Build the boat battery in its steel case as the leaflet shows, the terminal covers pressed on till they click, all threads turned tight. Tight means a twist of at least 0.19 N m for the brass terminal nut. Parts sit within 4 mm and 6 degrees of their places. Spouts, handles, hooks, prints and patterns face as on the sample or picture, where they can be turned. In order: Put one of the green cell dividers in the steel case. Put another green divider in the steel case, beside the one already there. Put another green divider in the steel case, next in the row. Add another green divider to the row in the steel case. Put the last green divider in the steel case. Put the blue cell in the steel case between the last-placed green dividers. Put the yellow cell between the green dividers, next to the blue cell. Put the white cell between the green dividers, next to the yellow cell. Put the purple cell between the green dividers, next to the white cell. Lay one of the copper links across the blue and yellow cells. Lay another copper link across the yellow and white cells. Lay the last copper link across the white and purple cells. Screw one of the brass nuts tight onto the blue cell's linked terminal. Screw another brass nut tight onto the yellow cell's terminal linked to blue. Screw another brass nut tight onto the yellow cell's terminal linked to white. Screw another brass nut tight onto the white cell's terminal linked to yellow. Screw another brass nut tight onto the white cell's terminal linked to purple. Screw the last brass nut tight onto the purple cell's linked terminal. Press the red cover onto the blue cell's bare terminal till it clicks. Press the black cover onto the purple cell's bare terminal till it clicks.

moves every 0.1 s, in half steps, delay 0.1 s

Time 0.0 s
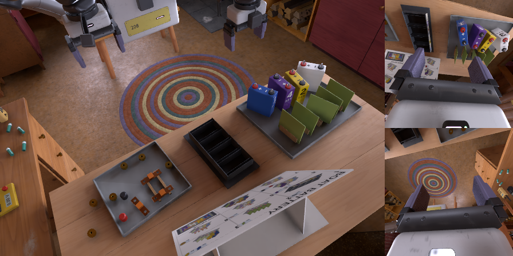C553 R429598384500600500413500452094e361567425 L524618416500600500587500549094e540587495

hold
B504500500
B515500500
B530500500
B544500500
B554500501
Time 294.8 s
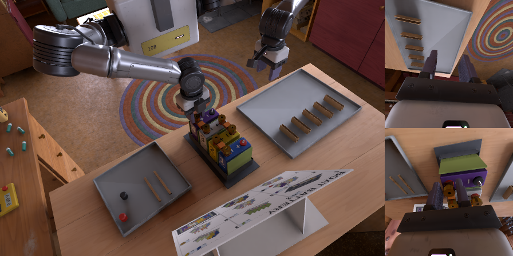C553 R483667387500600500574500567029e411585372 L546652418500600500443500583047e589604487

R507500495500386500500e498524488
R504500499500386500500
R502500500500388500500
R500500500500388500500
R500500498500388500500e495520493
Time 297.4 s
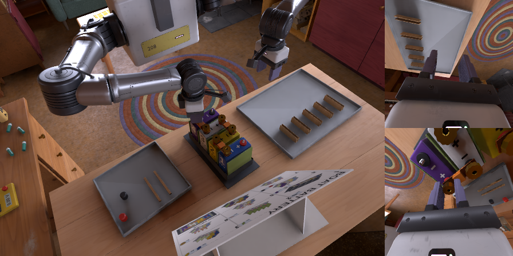C553 R484667385500600500504500400024e407606364 L546652418500600500443500583047e589604487

hold
hold
R500500500500516500500
R500500500500544500500
R500500500500572500500e500490502
R500500500500596500500
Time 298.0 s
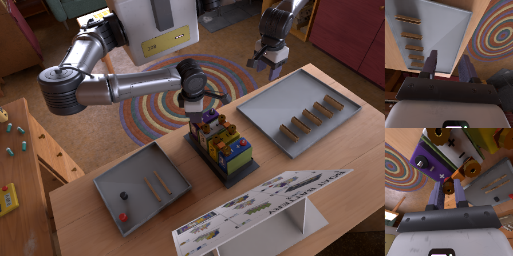C553 R484667385500600500490500401023e407606364 L546652418500600500443500583047e589604487

R500500500500608500500e501484504
R500500500500612500500
R500500500500614500500e505480507
R500500500500614500500
R500500500500612500500
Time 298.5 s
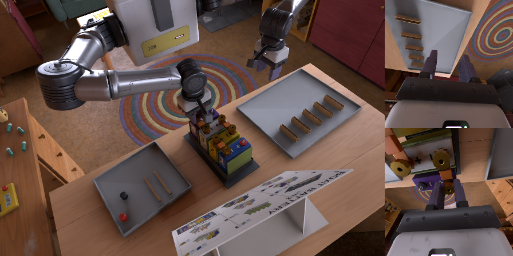C553 R484667385500600500412500452023e407602365 L546652418500600500443500583047e589604487

R500500500500614500500e505480507
R500500500500614500500
R500500500500612500500
R500500500500612500500e505480507
R500500500500614500500
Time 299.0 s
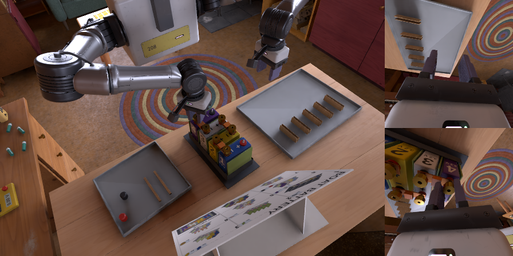C553 R484667385500600500415500552023e408597367 L546652418500600500443500582047e589604487

R500500500500614500500e506474511
R500500500500612500500
R500500500500612500500
R500500500500614500500e508474511
R500500500500614500500
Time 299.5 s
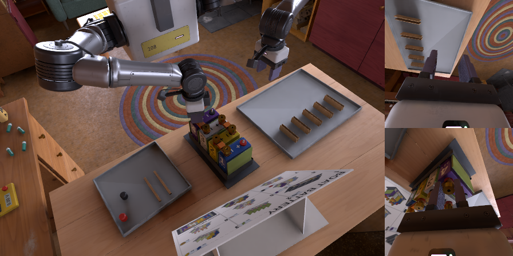C553 R484667385500600500513500599023e410589370 L546652418500600500443500583047e589604487

R500500500500612500500
R500500500500612500500e512472516
R500500500500614500500
R500500500500604500500
R500500500500586500500e512474516
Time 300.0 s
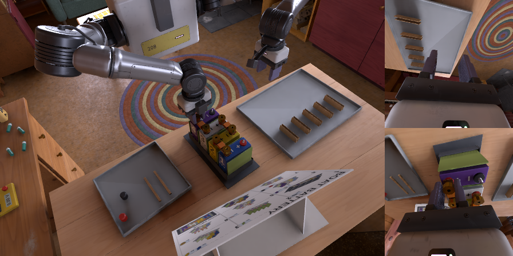C553 R484667385500600500588500548023e412583373 L546652418500600500443500583047e589604487

R500500500500560500500
R500500500500528500500
hold
hold
R500500500500500500510
R500500500500500500506
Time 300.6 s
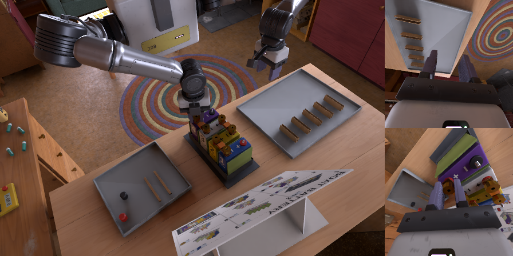C553 R484667385500600500600500504023e414580375 L546652418500600500443500583047e589604487

hold
hold
R500500500500494500500
R500500500500470500500
R500500500500442500500
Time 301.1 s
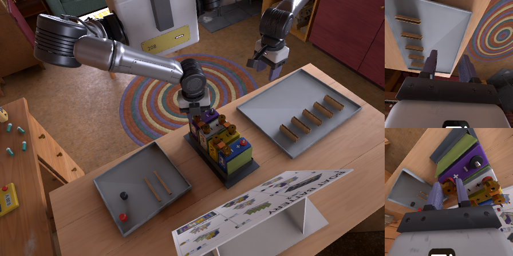C553 R484667385500600500600500506029e414580375 L546652418500600500443500583047e589604487

R500500500500414500500
R500500500500398500500
R500502500500390500500e490526486
R500500500500386498500
R500500500500386500500
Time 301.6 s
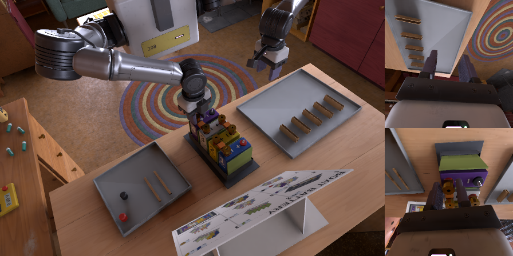C553 R484667385500600500566500575029e412586371 L546652418500600500443500582047e589604487

R500500500500388500500e494524487
R502500500500388500500
R500500500500386500500
R500502500500386500500e493522491
R500500500500388500500
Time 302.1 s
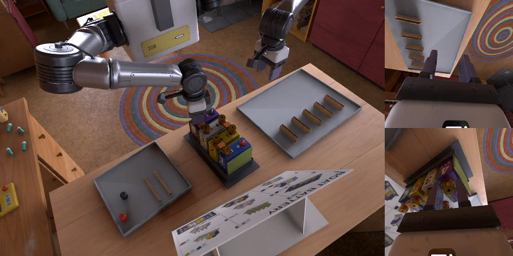C553 R484667385500600500468500595029e409593368 L546652418500600500444500583047e589603487

R500500500500388500500
R500500500500388500500e495520493
R500500500500388500500
R500500500500386500500e497514495
R500500500500386500500
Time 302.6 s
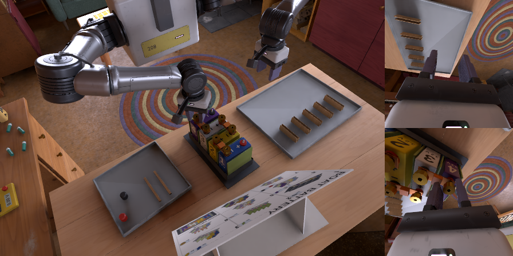C553 R484667385500600500402500520029e408599366 L546652418500600500443500582047e589604487

R500500500500386500500
R500500500500388500500e499516496
R500500500500388500500
R500500500500388500500
R500500500500390500500e499516496
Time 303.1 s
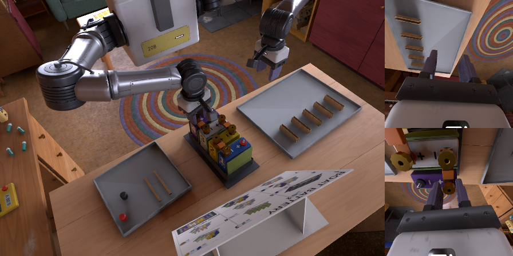C553 R484667386500600500434500425029e407603365 L546652418500600500443500582047e589604487

R500500500500404500500
R500500500500424500500
R500500500500456500500
hold
hold
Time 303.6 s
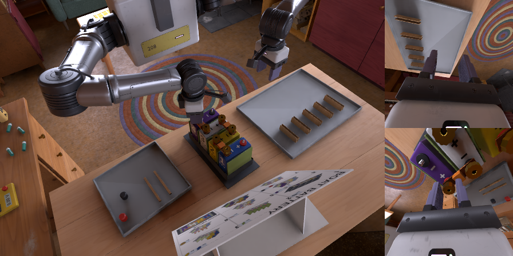C553 R484667386500600500504500400029e406607364 L546652418500600500443500583047e589604487

hold
R500500500500500500470
hold
hold
hold
hold
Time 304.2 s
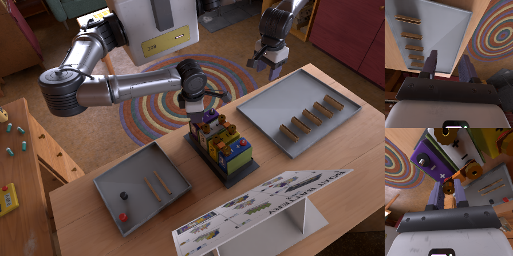C553 R484667385500600500504500400024e406607364 L546652418500600500443500583047e589604487

hold
R500500500500516500500e502490502
R500500500500544500500
R500500500500572500500
R500502500500596500500
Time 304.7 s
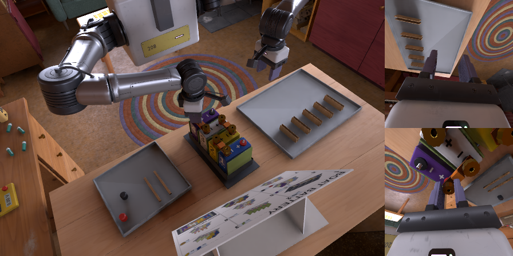C553 R484667385500600500483500402023e407606364 L546652418500600500443500583047e589603487

R500502500500608500500e503484505
R500500500500612500500
R500500500500614500500
R500500500500614500500e505480507
R500502500500614500500
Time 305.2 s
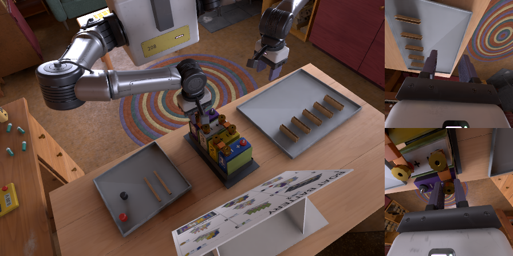C553 R484667385500600500408500462023e407602365 L546652418500600500443500583047e589604487

R500502500500612500500
R500502500500612500500e505480507
R500502500500614500500
R500502500500614500500
R500502500500612500500e505480507
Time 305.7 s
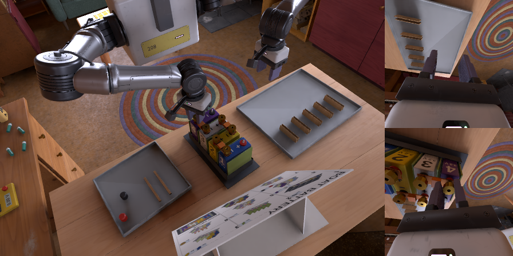C553 R484667385500600500421500561023e408597367 L546652418500600500443500582047e589604487

R500502500502612500500
R500502500500614500500
R500502500500614500500e508476511
R502502500500614500500
R502502500500614500500
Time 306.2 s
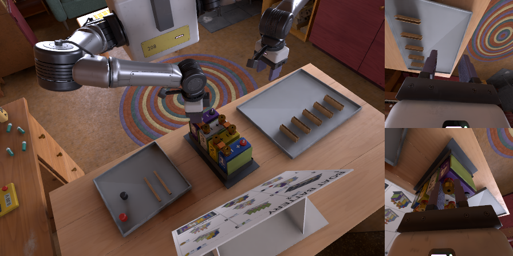C553 R484667385500600500513500599023e410591369 L546652418500600500444500583047e589604487

R500502500500612500500e510472514
R500502500500612500500
R500502500500612500500
R500502500500604500500
R500502500500588500500e512476516
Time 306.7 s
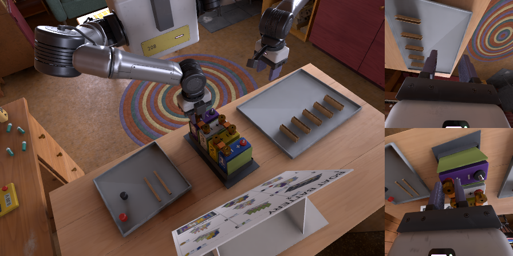C553 R484667385500600500592500539023e412584372 L546652418500600500443500582047e589603487

R500502500500560500500
R500502500500528500500
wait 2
R500502500500498500510
R500502500500498500506
hold
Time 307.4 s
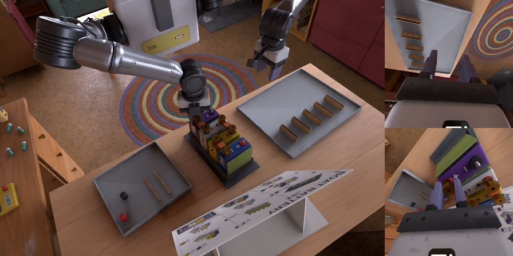C553 R484667385500600500600500504023e414580375 L546652418500600500443500582047e589604487

hold
hold
hold
R502498500500494500500
R500498500500470500500
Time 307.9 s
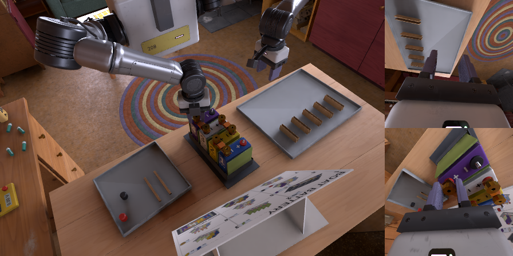C553 R484667385500600500600500506029e414581375 L546652418500600500443500583047e589604487

R500500500500442500500
R500500500500416500500
R500500500500396500500e490528484
R500500500500388500500
R500500500500388500500e492524487
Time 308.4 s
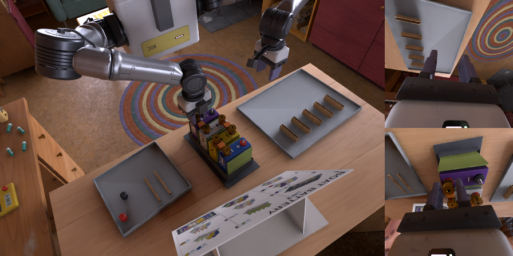C553 R484667386500600500566500575029e411587371 L546652418500600500443500583047e589604487

R500500500500388500500
R500500500500386500500
R500502500500386500500e492526489
R500500500500388498500
R500500500500388500500e495518493
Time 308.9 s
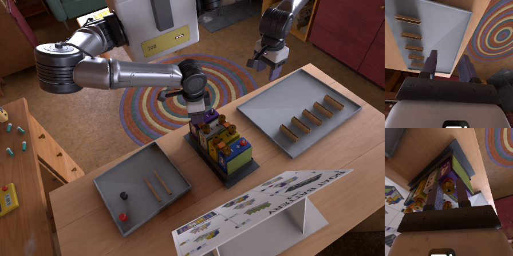C553 R484667385500600500478500598029e410593368 L546652418500600500444500583047e589604487

R500500500500388500500
R500500500500388500500
R500500500500386500500e495518493
R500500500500386500500
R500500500500388500500
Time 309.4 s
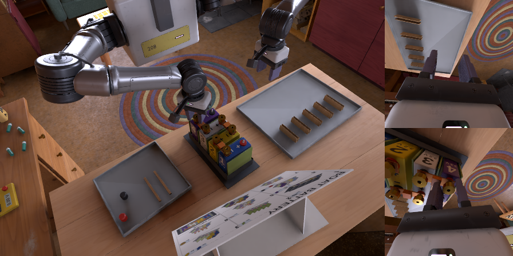C553 R484667386500600500405500530029e408598366 L546652418500600500443500582047e589604487

R500500500500388500500e499514496
R500502500500386500500
R500500500500386500500
R500500500500388500500e497516495
R500500500500388500500
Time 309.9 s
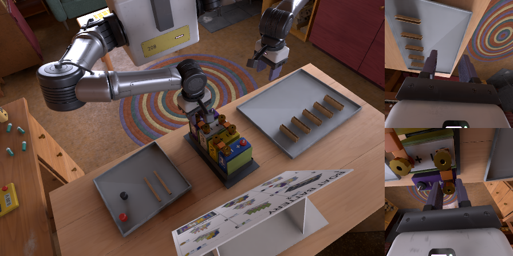C553 R484667386500600500433500425029e407604364 L546652418500600500443500583047e589604487

R500500498500390500500
R500500500500404500500e500508498
R500500500500424500500
R500500500500456500500
hold
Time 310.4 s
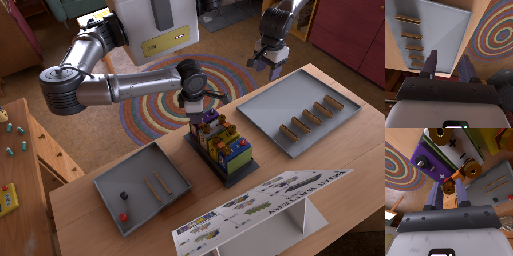C553 R484667385500600500502500400029e407606364 L546652418500600500443500583047e589604487

hold
hold
R500500500500500500470
hold
hold
hold
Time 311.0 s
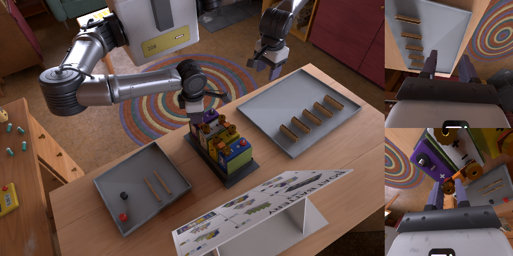C553 R484667385500600500504500400024e407606364 L546652418500600500443500583047e589604487

hold
hold
R500500500500516500500
R500500500500546500500
R500500500500576500500
R500500500500598500500e503484505
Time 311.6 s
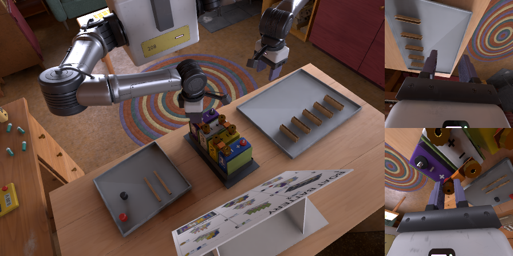C553 R484667385500600500489500401023e407606364 L546652418500600500443500583047e589604487

R500500500500610500500
R500500500500614500500
R500500500500612500500e501484504
R500500500500612500500
R500500500500614500500e505480507
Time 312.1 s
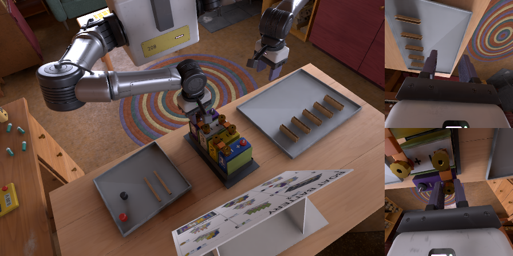C553 R484667385500600500411500454023e407602365 L546652418500600500443500583047e589604487

R500500500500614500500
R500500500500614500500
R500500500500612500500e505480507
R500500500500612500500
R500500500500612500500
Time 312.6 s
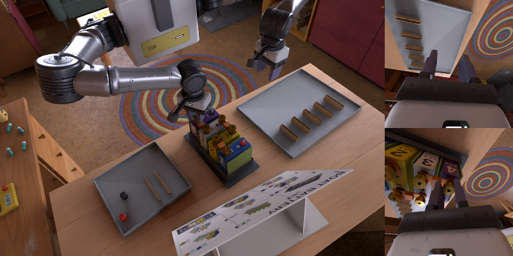C553 R484667385500600500416500554023e408598366 L546652418500600500443500582047e589604487

R500500500500614500500e507476509
R500500500502614500500
R500500500502614500500
R500500500500612500500e508474511
R500500500500612500500
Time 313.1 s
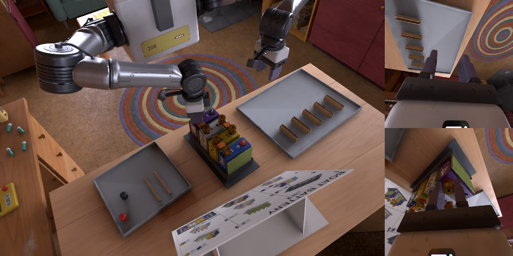C553 R484667385500600500504500600023e409592368 L546652418500600500443500583047e589604487

R500500500500612500500
R500500500500614500500e510472516
R500500500500614500500
R500500500500614500500
R500500500500612500500e517468521
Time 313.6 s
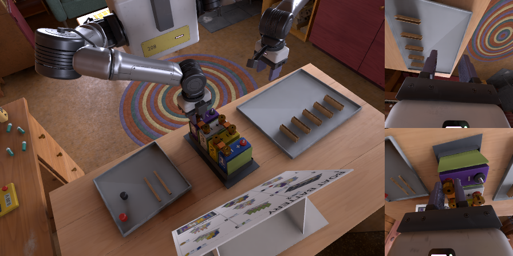C553 R484667385500600500589500546023e412585372 L546652418500600500443500583047e589604487

R500500500500604500500
R500500500500590500500e509486509
R500500500500566500500e499506496
R500500500500532500500
hold
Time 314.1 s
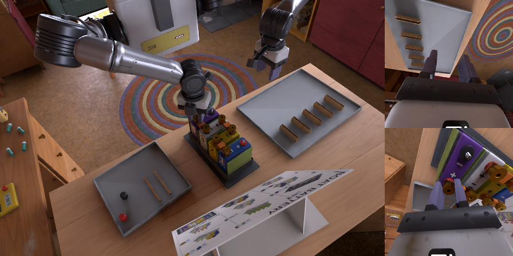C553 R484667385500600500593500464024e414580375 L546652418500600500443500582047e589603487

hold
R500500500500502500510
R500500500500502500509
R500500500500500500500
hold
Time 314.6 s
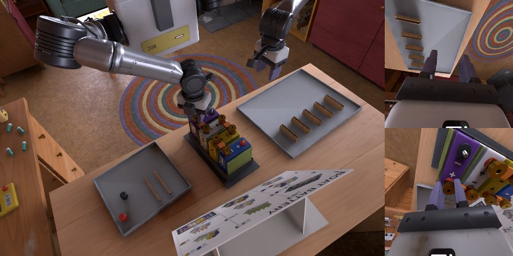C553 R484667385500600500592500460024e414580375 L546652418500600500443500583047e589603487

hold
hold
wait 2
R500500500500500500467
hold
hold
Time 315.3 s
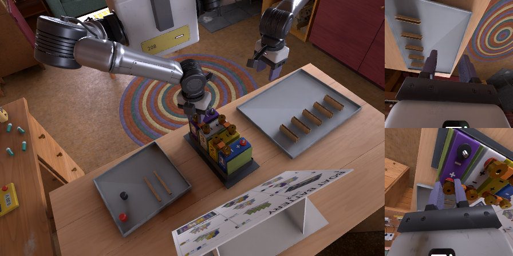C553 R484667385500600500592500460024e414580375 L546652418500600500443500583047e589603487

hold
R500500500500518500500
R500500500500550500500
R500500500500574500500
R500500500500580500500
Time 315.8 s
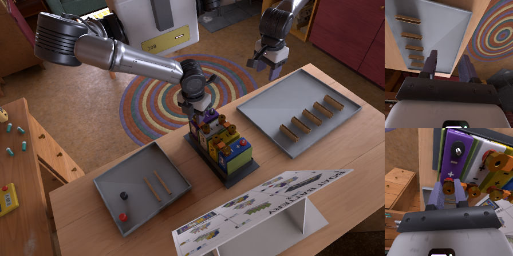C553 R484667385500600500580500440023e415579376 L546652418500600500443500583047e589603487

R500500500500562500500
R500500500500534500500
R500500500
hold
hold
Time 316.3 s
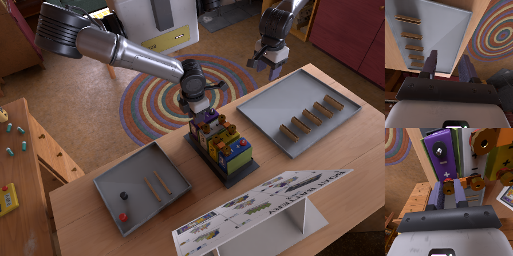C553 R484668385500600500554500416023e417576378 L546652418500600500443500583047e589603487

R500500500500502500510
hold
hold
hold
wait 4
R495480493
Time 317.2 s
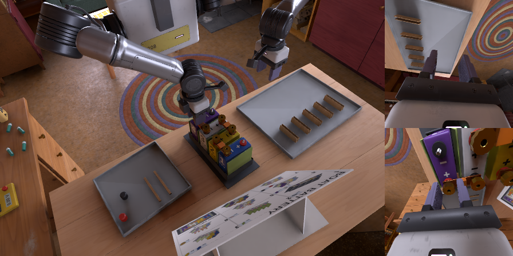C553 R484668385500600500553500415033e417576378 L546652418500600500443500583047e589603487

R485462481
R466468460
R449490439500498500500
R439512426500496500500e425534472
R433526421e413566458
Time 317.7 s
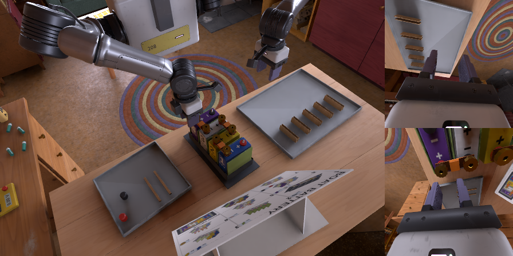C553 R477662378500600500554500416033e407575377 L546652418500600500443500583047e589603487

R431534421500496500500e408588455
R431536421e412584466
R432538419500498500500e420578478
R432536419500498500500e433566488
R432536419e440564493
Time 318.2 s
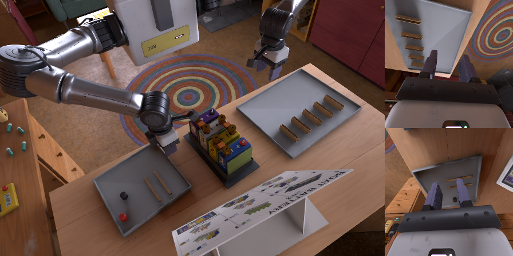C553 R459670356500600500556500417033e384595368 L546652418500600500443500582047e589603487

R432536419498496500500e448554498
R431536421
R431536421
R434536419500498502500
R433536421500496502500
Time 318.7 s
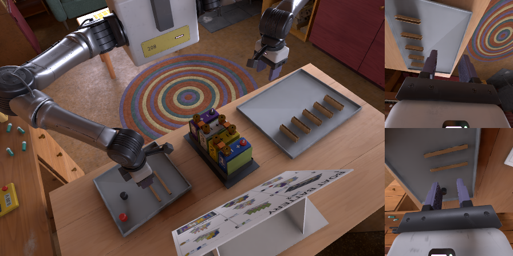C553 R440680335501600500558500419033e370608368 L546652418500600500443500583047e589604487

R439534426
R444532433498498500500
R459528451
R475522468
R488512484
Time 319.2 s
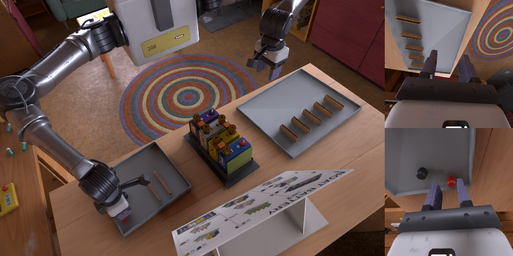C553 R425689316500600500560500420033e367616367 L546652418500600500443500583047e589604487

hold
hold
hold
hold
R502518500
R502534500
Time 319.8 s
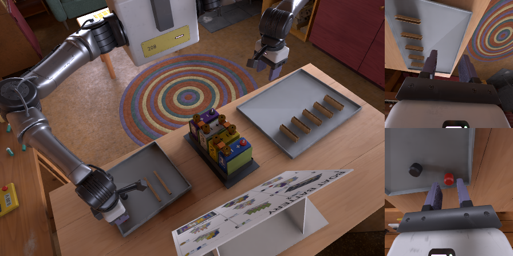C553 R423691314500600500560500420033e367617367 L546652418500600500443500583047e589604487

R500538502e511508496
R500528500e509504497
R500514500
R500506500
hold
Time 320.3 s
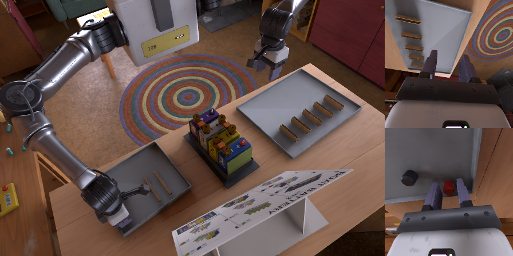C553 R423698314500600500560500420033e369619366 L546652418500600500443500583047e589604487

hold
R500500500500500500467
hold
hold
hold
hold
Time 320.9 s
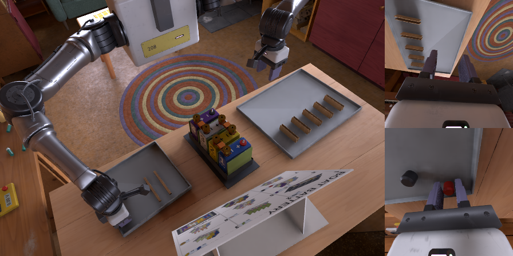C553 R423698314500600500560500420023e369619366 L546652418500600500443500583047e589604487

hold
R500496500
R500474500
R506448503500498500500
R523436512500494500500
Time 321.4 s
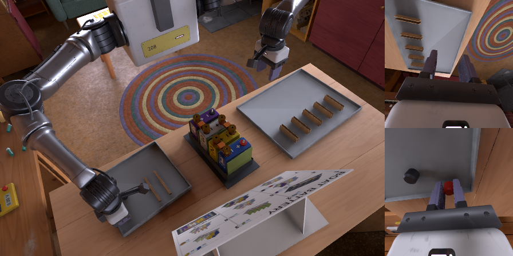C553 R424693315500600500561500420020e368617367 L546652418500600500443500583047e589604487

R543440521500490500500
R570452533502484500500
R585460541502480500500
R592464545500478500500
R592464545500480500500e554472492
